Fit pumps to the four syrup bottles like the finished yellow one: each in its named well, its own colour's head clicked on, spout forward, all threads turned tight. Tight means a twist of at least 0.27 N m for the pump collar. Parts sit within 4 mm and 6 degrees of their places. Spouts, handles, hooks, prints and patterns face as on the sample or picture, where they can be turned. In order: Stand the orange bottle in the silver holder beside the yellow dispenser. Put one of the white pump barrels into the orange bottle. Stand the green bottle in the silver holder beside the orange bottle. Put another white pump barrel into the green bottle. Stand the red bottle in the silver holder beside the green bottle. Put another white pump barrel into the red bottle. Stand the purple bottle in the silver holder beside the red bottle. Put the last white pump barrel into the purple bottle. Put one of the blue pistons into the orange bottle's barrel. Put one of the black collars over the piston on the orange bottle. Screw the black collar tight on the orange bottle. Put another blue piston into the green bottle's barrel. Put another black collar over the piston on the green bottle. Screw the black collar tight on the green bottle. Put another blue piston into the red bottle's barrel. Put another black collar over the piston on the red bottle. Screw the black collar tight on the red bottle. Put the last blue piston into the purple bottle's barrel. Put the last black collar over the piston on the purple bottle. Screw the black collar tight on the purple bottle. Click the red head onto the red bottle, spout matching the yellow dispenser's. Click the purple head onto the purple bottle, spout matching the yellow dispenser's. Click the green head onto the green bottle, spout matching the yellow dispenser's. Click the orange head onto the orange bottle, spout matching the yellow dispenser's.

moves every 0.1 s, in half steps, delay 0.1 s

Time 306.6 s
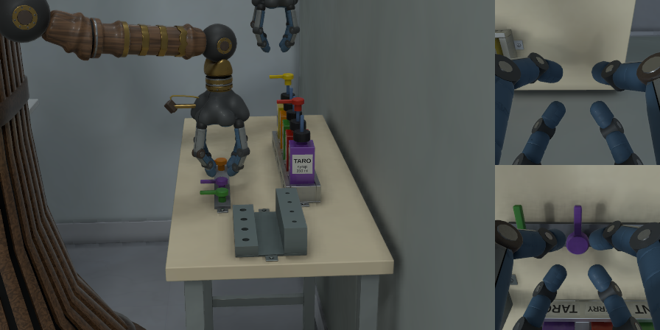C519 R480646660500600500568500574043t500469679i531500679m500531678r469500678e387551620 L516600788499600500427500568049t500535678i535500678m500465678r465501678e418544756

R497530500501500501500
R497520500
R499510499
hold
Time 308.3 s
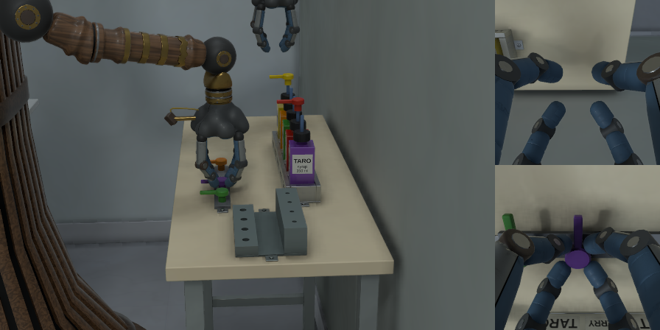C519 R480652660500600500568500574028t500477679i523500679m500525679r476500679e388551621 L516600788499600500427500569049t500535678i535500678m500465678r465501678e418544756

Rt500515493i480500491m500482491r516500491
Rt500524487i468500481m500469481r528500481
Rt500524486i467500479m500468480r530500480
hold
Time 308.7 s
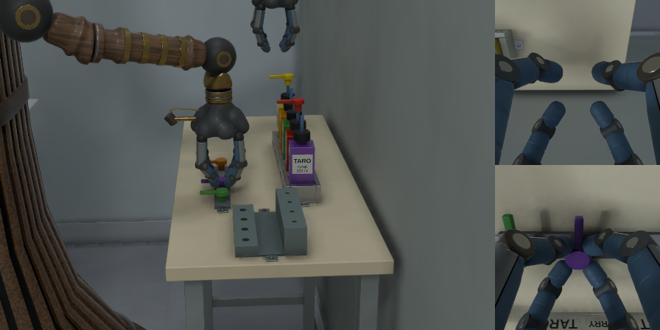C519 R480652660500600500568500574023t500480679i521501679m500523678r478499677e388551621 L516600788499600500427500569049t500535678i535500678m500465678r465501678e418544756

R500500497t500522487i468499479r528501482
hold
Rt500523485i466499477m500466478r530501480
R501500499500502500500t500526483i463499473m500463475r534501477
Rt500529481i459499469m500459471r537501473
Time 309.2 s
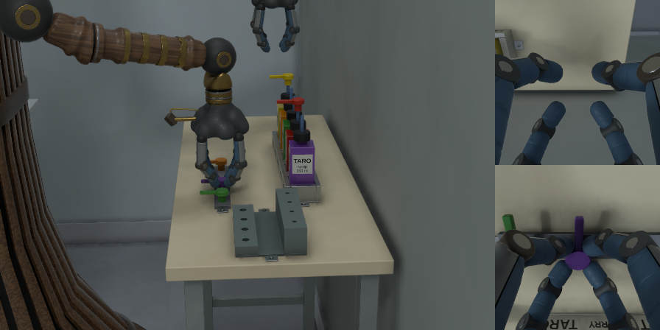C519 R480652660500600500568500574023t500481678i520501678m500523678r478500677e388551621 L516600788499600500427500568049t500535678i535500678m500465678r465501678e418544756

Rt500530479i458499467m500458469r539501471
R500496497
R500486497r539501472
R501470499
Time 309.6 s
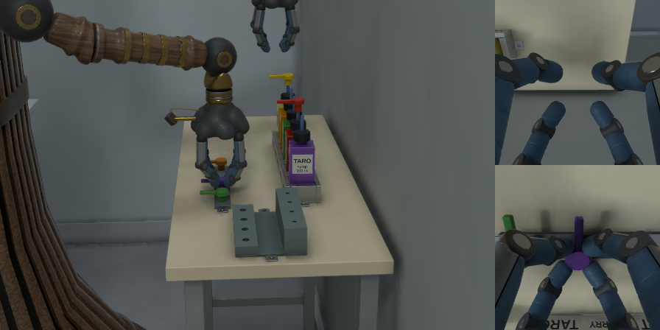C519 R480652660500600500568500573022t500481678i520500678m500523678r478500677e388551621 L516600788499600500427500568049t500535678i535500678m500465678r465501678e418544756

R501448499
R500428497
R513416496
R530410494
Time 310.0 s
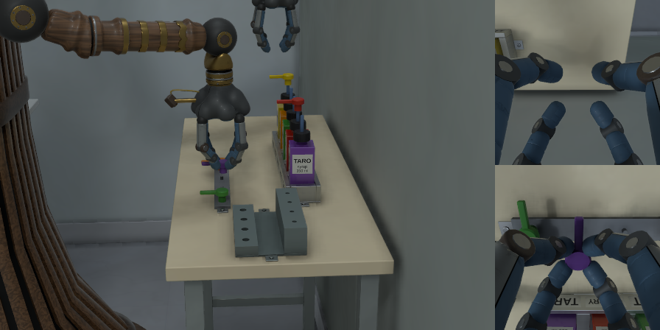C519 R481639660500600500568500573022t500481678i520501678m500523678r478500677e386551620 L516600788499600500427500569049t500535678i535500678m500465678r465501678e418544756

R551414491
R566422489
R576428488
R578432488
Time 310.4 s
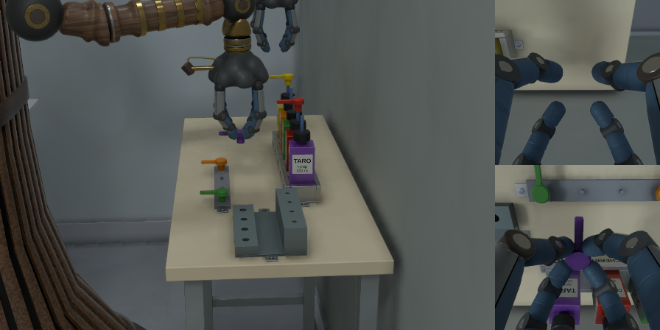C519 R493621658501600500568499573022t500481678i520501678m500523678r478500677e393551622 L516600788499600500427500568049t500535678i535500678m500465678r465501678e418544756

R581436489i458500467m499458468r538502472
R581438489
R578442488
R574450490
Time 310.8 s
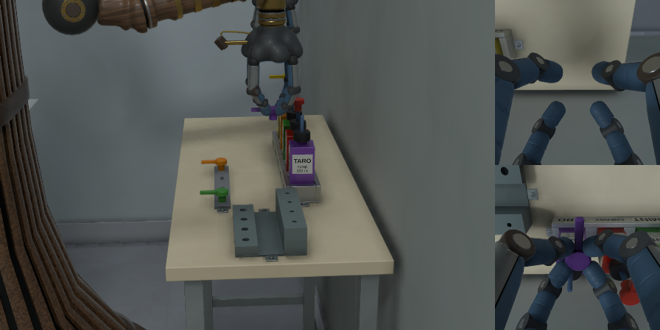C519 R511607656500600500568500573022t500481678i520501678m500523678r478500677e409549626 L516600788499600500427500569049t500535678i535500678m500465678r465501678e418544756

R563466489t499525484i464500474m499463475r532502479
R550482490t499521487i468500479m499468480r527502484
R527502494t499521487
R507514496t499521487
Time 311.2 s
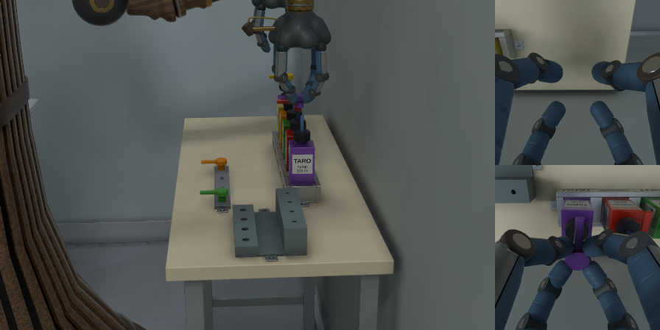C519 R525602654500600500568500573022t500481678i520501678m499523678r478500678e423545629 L516600788499600500427500569049t500535678i535500678m500465678r465501678e418544756

R497512497t499523486i466499477m500466477r530503481
Rt499521487i468499479m500467479r528503483
Rt499521487
Rt499521487
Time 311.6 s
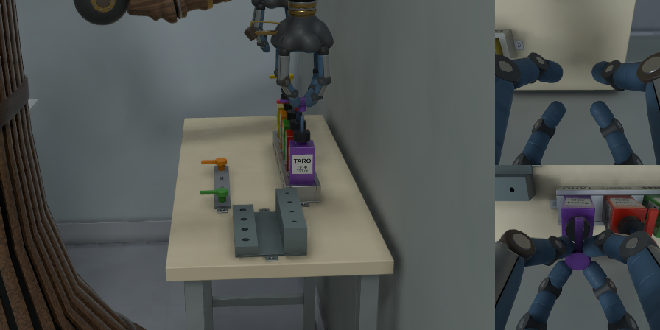C519 R525604654500600500568500573022t500481678i520501678m499523678r478500678e424545629 L516600788499600500427500568049t500535678i535500678m500465678r465501678e418545756

hold
R496504498500498500500
R496508498500496497500
R496508498500496497500
R496508498
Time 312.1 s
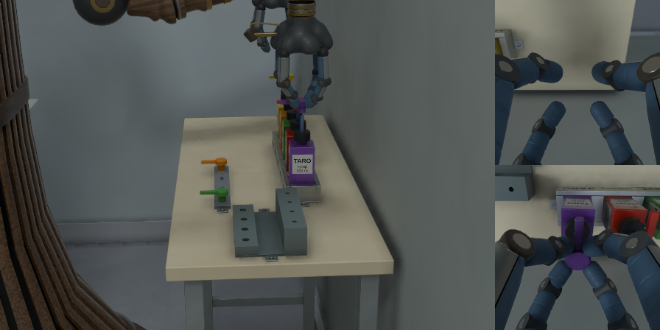C519 R525605654501600500567500574022t500481678i520501678m499523678r478500678e423545629 L516600788499600500427500569049t500535678i535500678m500465678r465501678e418544756

R499510499
R499510499
R499508499
R497512497t499524485i464500475m499464475r531503480
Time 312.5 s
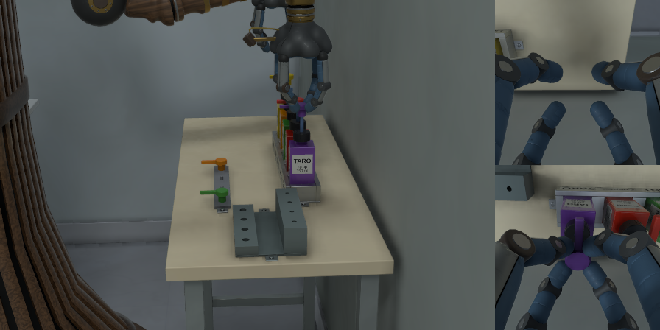C519 R525607654501600500566499575022t500481678i520501678m499523678r478500678e423545629 L516600788499600500427500568049t500535678i535500678m500465678r465501678e418544756

R497514497t499527482i461500470m499460471r535503476
R497516497t499529480i458500467m499457468r538503473
R497516497t499529480i458499467
R496520498t499529480m500457468
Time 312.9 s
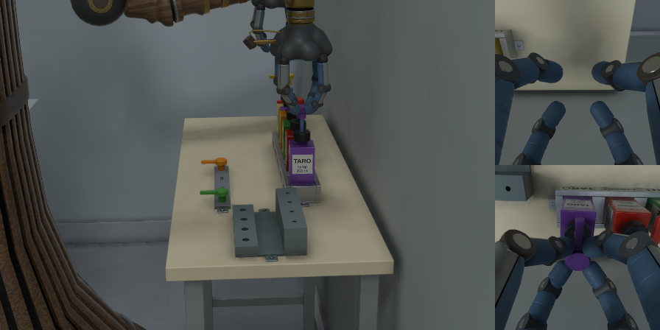C519 R525608654501600500566499575022t500482678i519501678m499523678r478500678e423545629 L516600788499600500427500569049t500535678i535500678m500465678r465501678e418544756

R496522498t498529481
R494526497t500529480i459499469m501458469r540500470
R494528497
R494530497
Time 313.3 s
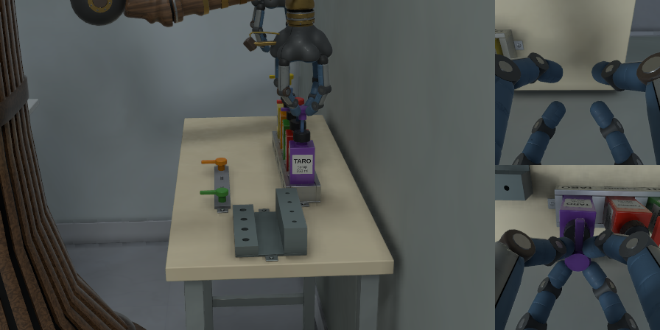C519 R525609654502600500566499575022t500482678i519501677m499523678r478500678e423545629 L516600788499600500427500569049t500535678i535500678m500465678r465501678e418544756

hold
hold
R493518495t500525484i465499475m501464476r534501477
R493510495500500503500t500520488i471499482m501471482r527501483
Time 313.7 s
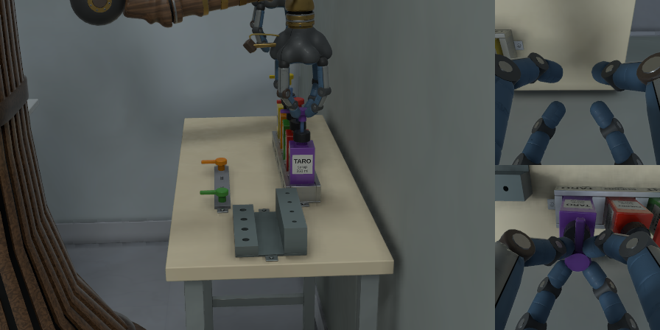C519 R525610654502600500566499575022t500482678i519501677m499523678r478499677e423545629 L516600788499600500427500569049t500535678i535500678m500465678r465501678e418544756

R493504495t500517491i476499486m501475486r523501487
R493500495500500503500t500515492i479499488m501478488r520501489
R493500495t500513493i481499489m501480490r518501491
Rt500513493i482499490m501482491r516501492
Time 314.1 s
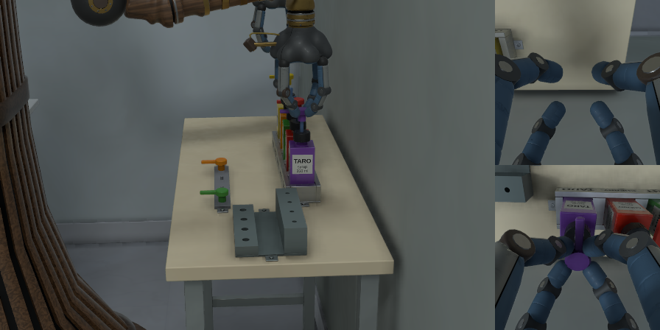C519 R525609654501600500566500575023t500481678i520501678m499523678r478499678e423545629 L516600788499600500427500569049t500535678i535500678m500465678r465501678e418545756

Rt500512494i483499491m501483492r515501492
Rt500511494i484499492m501484492r514501493
Rt500508496i488500494m500488495r510501495
Rt500503498i496500498m500496498r504500498
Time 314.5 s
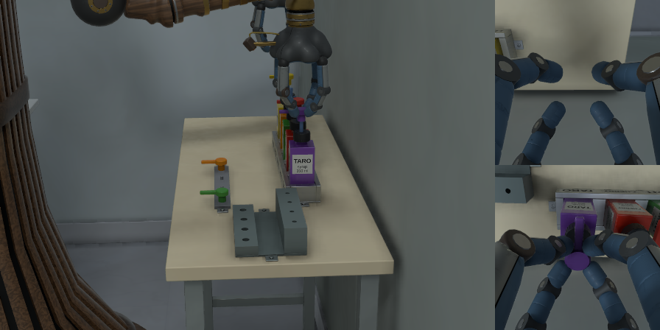C519 R525609654501600500566500575023t500480679i520501679m499523678r477499678e423545629 L516600788499600500427500568049t500535678i535500678m500465678r465501678e418545756

Rt500499500i500500499m500501500r499500500
Ri501500500m500501500r499500500
Rt500498500i502500500m500502500r498500500
R497500497t500498500i502500500m500502500r498500500
R497496497t500493500i507500500m500506500r494500500
R497486497t500491500i508499500m501509500r492501500
R496472498t500493500m501507500r494501501
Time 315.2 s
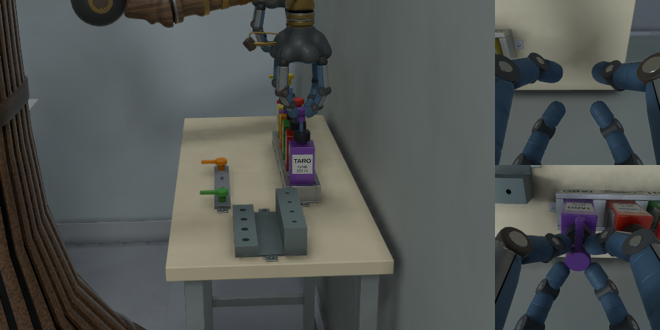C519 R524609654500600500566500575034t500474679i525501679m499528679r472499678e423545629 L516600788499600500427500569049t500535678i535500678m500465678r465501678e418545756

R492460497m501502500r498501501
R482458495m500498500
R460472488i501500500
R436492483
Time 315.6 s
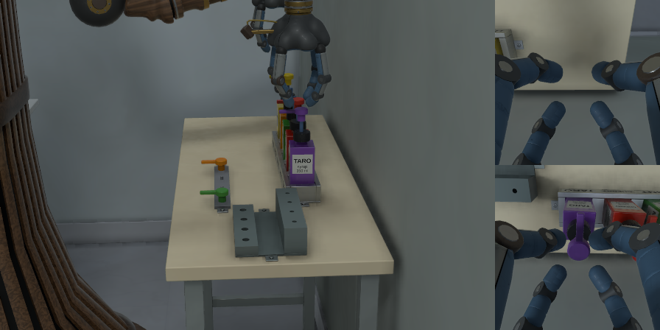C519 R523602653501600500566500575044t500469679i530500679m500532679r468500679e421546628 L516600788499600500427500569049t500535678i535500678m500465678r465501678e418544756

R412508477
R402516475
R401522474500502503500
R404528474
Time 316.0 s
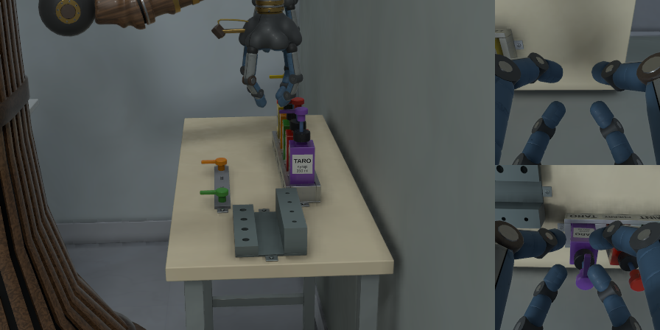C519 R506602649501600500566499575042t500469679i531500679m500531679r469500679e405550624 L516600788499600500427500569049t500535678i535500678m500465678r465501678e418545756

R409542477
R419558479
R440576484500502500500
R460588488
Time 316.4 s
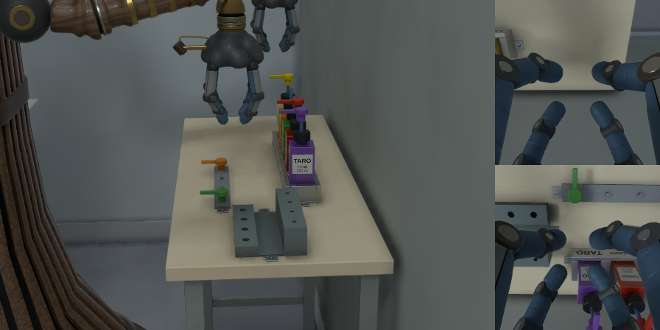C519 R486611645500600500567500574042t500469679i531500679m500531678r469500679e385551619 L516600788499600500427500568049t500535678i535500678m500465678r465501678e418544756

R478594493
R489592497
R496578498500502500500
R496560498
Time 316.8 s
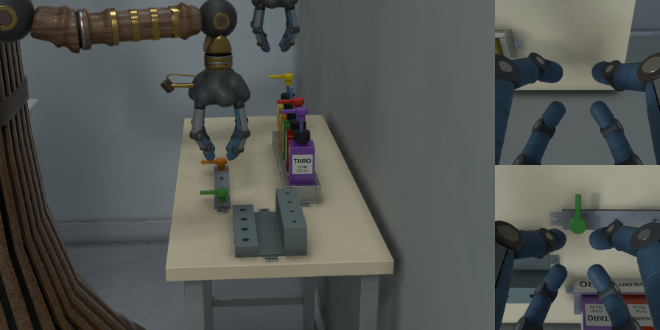C519 R480632643500600500568500574042t500469679i531500679m500531678r469500679e380551618 L516600788499600500427500568049t500535678i535500678m500465678r465501678e418544756

R497540500
R497524500
R499510499
R499502499
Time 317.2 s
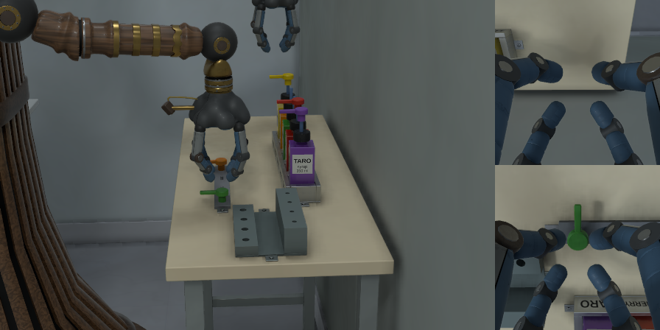C519 R480642643499600500568501573042t500469679i531500679m500531678r469500679e381551618 L516600788499600500427500569049t500535678i535500678m500465678r465501678e418544756

hold
hold
hold
R499512499
R500524500
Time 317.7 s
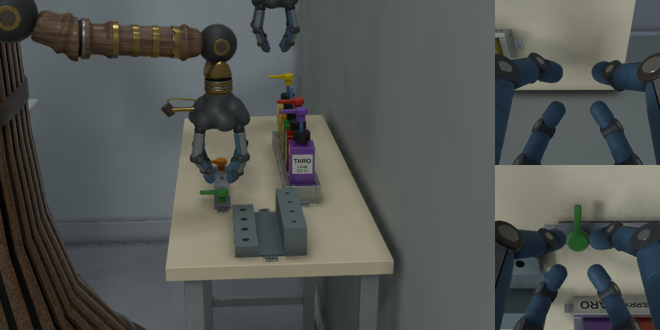C519 R480642643500600500568500573042t500469679i531500679m500531678r469500679e381551618 L516600788499600500427500569049t500535678i535500678m500465678r465501678e418544756

R501532499
R501534499501498499500
R499530499
R497522500
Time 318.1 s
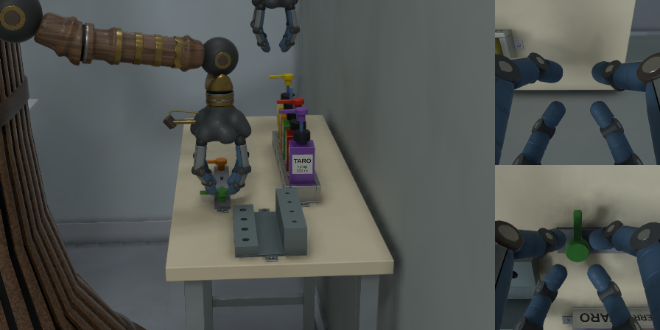C519 R481650643500600500568500574042t500469679i531500679m500531678r469500679e383551619 L516600788499600500427500568049t500535678i535500678m500465678r465501678e418544756

R496512498
hold
hold
hold
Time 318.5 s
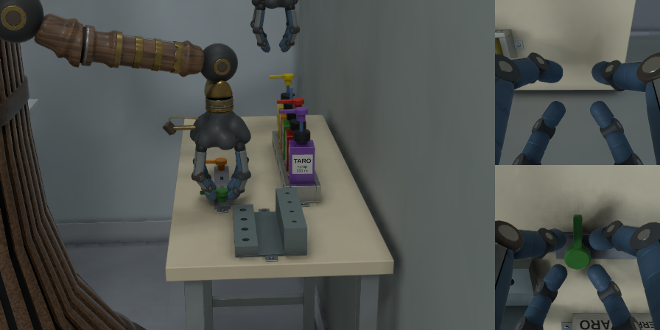C519 R481652643500600500568500574042t500469679i531500679m500531678r469500679e384551619 L516600788499600500427500568049t500535678i535500678m500465678r465501678e418544756

R499498499500502500500t500503500i497500500m500498500r503500500
R500498500t500505500i495500500m500496500r505500500
Rt500505500r505500500
Rt500505500i495500500m500496500r505500500
Rt500505500i495500500m500496500r506500500
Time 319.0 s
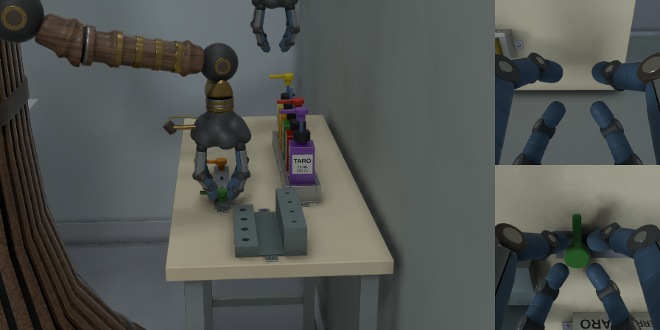C519 R481652643500600500568500573034t500474679i527500679m500527679r473500679e384551619 L516600788499600500427500569049t500535678i535500678m500465678r465501678e418544756

Rt500505500i495500500m500496500r506500500
Rt500505500i495500500m500495500r506500500
Rt500500499i499500499m500495500r501500499
Rt500506497i492500496m500493497r509500496
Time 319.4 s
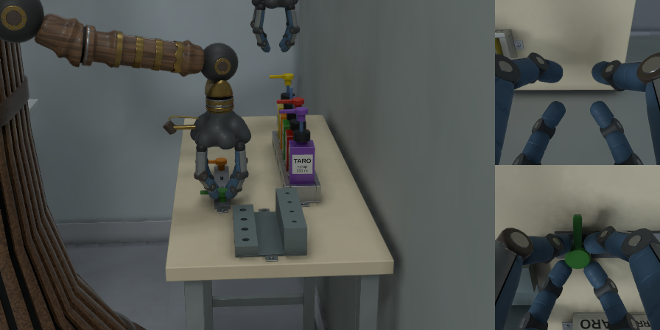C519 R481652643500600500568500573027t500478680i523500680m500524679r477500680e384551619 L516600788499600500427500569049t500535678i535500678m500465678r465501678e418544756

Rt500518489i475500485m500477486r526500484
Rt500529482i461500473m500463473r540500472
Rt500531479i457500468m500459469r543500467
hold
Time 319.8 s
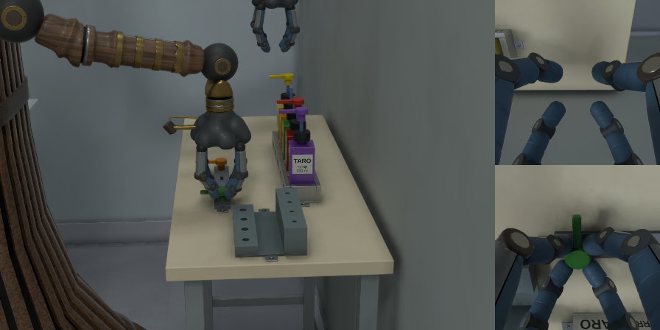C519 R481652643500600500568500573022t500480678i521500678m500522678r479500679e384551619 L516600788499600500427500569049t500535678i535500678m500465678r465501678e418544756

hold
Rr542499468
hold
R499500501
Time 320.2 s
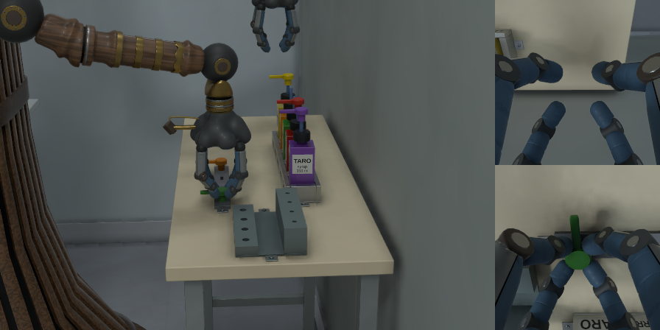C519 R481652643500600500568500573022t500480678i521499678m501522678r480501678e384551619 L516600788499600500427500569049t500535678i535500678m500465678r465501678e418544756

hold
hold
R499484501
R499466501i458501469m498460470r542498469
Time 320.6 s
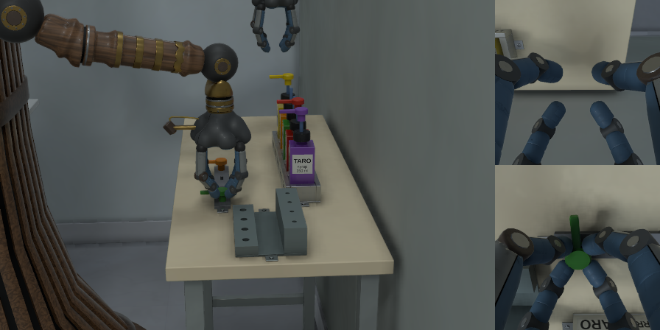C519 R481652643500600500568500573022t500480678i521499678m501522678r480501678e384551619 L516600788499600500427500569049t500535678i535500678m500465678r465501678e418544756

R500442500
R499422499
R498404504
R499396514
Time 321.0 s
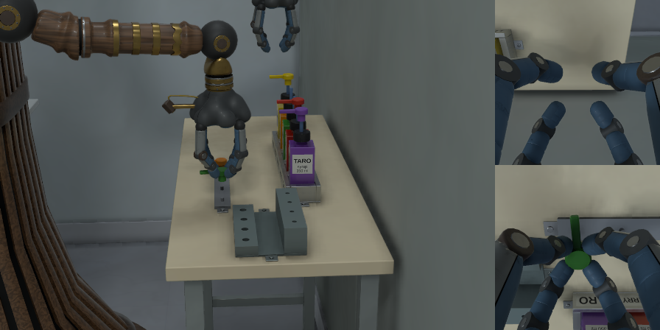C519 R481638644500600500568500573022t500480678i521500678m501522678r480501678e381551618 L516600788499600500427500568049t500535678i535500678m500465678r465501678e418544756

R505406538
R511424566
R523442585
R535456592
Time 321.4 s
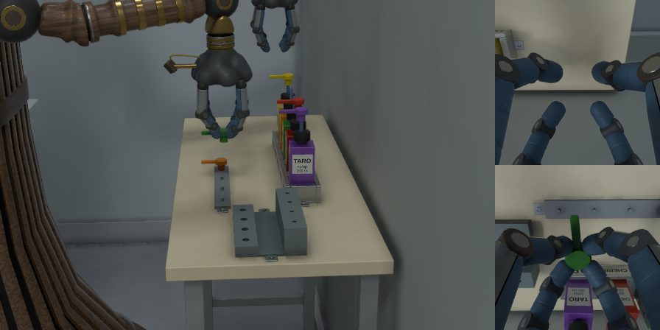C519 R483619655500600500568500573022t500480678i521500678m501522678r480501678e383551619 L516600788499600500427500568049t500535678i535500678m500465678r465501678e418544756

R545462591t500529480i458502468m498460469r542497468
R552462588
R558460582
R564460577
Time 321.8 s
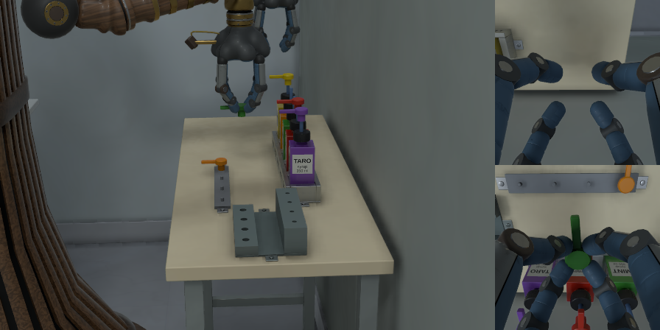C519 R494611675500600499568501573022t500480678i521500678m500522678r480500678e399550625 L516600788499600500427500569049t500535678i535500678m500465678r465501678e418544756

R570460569
R576462563
R580464552e588466550
R577470541
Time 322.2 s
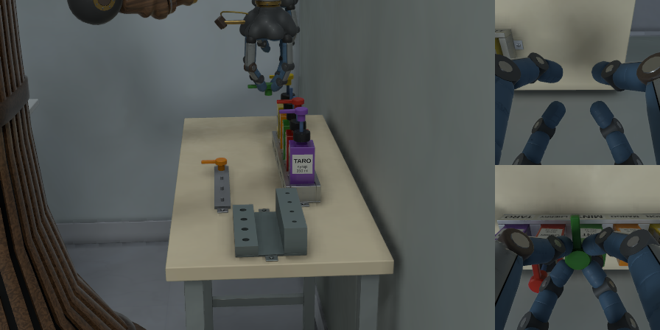C519 R510603690499600499568501573022t500480678i521500678m500521678r480500678e420545634 L516600788499600500427500568049t500535678i535500678m500465678r465501678e418544756

R565486527
R549504515
R524516505
R507520499
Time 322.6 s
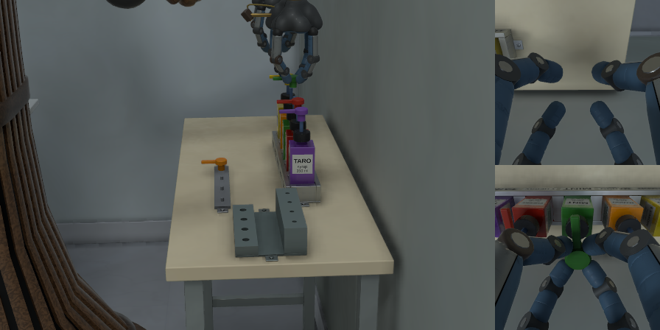C519 R524601696499600500568501573022t500480678i521500678m500522678r480500678e434539642 L516600788499600500427500568049t500535678i535500678m500465678r465501678e418545756

R497512497
hold
hold
hold
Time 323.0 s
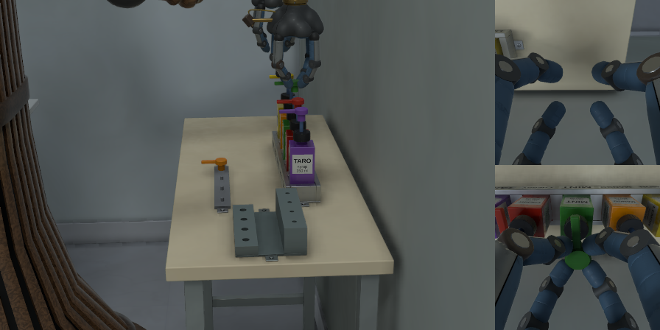C519 R524604696500600500568500573022t500480678i521500678m500521678r480500678e434538642 L516600788499600500427500568049t500535678i535500678m500465678r465501678e418545756

hold
hold
R499498496t500529481r541497469
R497498494
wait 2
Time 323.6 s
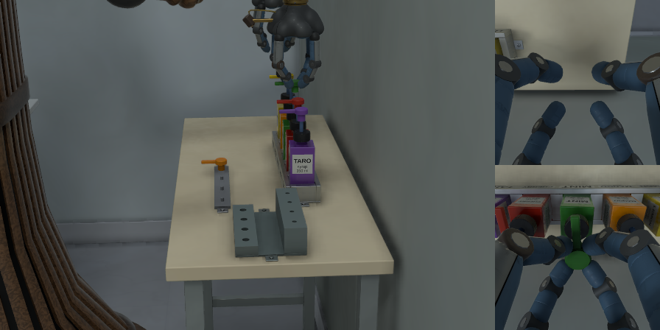C519 R524604696500600500568500573022t500480678i521500678m500521678r479500678e434539642 L516600788499600500427500568049t500535678i535500678m500465678r465501678e418545756

hold
R499500499500502500500
R497504497500508500500
R497508497500510500500
R497508497
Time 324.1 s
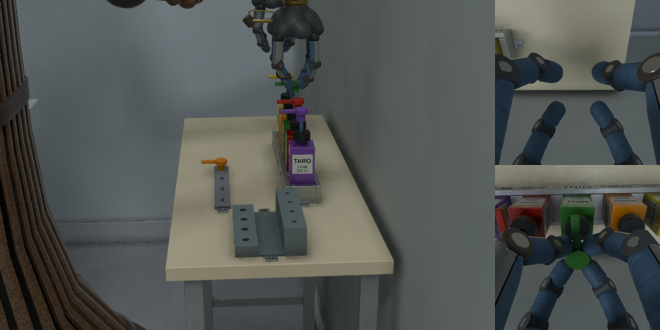C519 R524605695500600500571500570022t500480678i521500678m500521678r479500678e434539642 L516600788499600500427500569049t500535678i535500678m500465678r465501678e418545756

R497506497499502499500
R497508497
R496508498
R496508498
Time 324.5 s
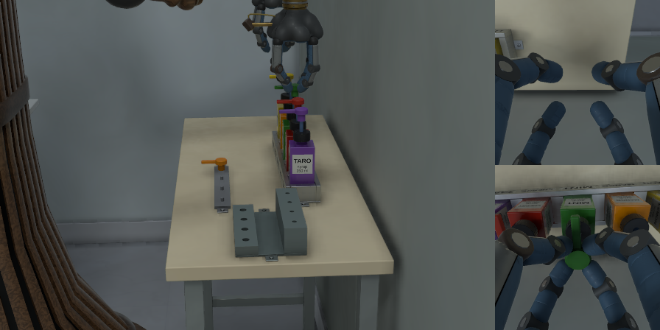C519 R524607695500600499572501569022t500480678i521500678m500521678r479500678e434539642 L516600788499600500427500569049t500535678i535500678m500465678r465501678e418545756

R497510497
R497512497
R497514497
R497516497
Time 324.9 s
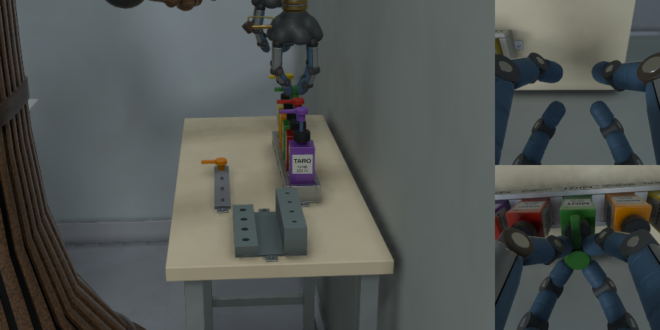C519 R524608695500600499572500569022t500480678i521500678m500521677r479500678e434539642 L516600788499600500427500568049t500535678i535500678m500465678r465501678e418544756

R497516497
R494518497
R494522497
R496524496t500530480i459500469m500461471r542500468
